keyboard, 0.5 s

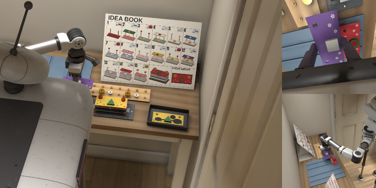R -170 1344 1459, 0 100 0, -9 0 -100, 57. Base. Camera 1434, 5 69 72, 100 -7 0

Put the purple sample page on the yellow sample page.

> d103 r19 s52 q1 x10
